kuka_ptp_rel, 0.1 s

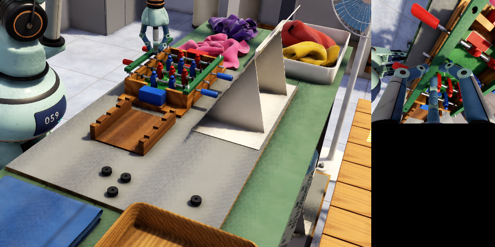R joints -60 20 116 -15 39 71, 199 373 118, 2 0 -100, 100 1 2, 23, tips 0 -17 147, 17 11 148, -17 11 148. Torso joints 230. Base. Camera 885 -962 726, -32 79 -52, 91 41 6

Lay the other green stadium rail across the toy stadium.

PTP_REL {A1 0.03, A2 0.21, A3 0.02, A4 -0.07, A5 -0.21, A6 0.06}
GRIP(8.0)
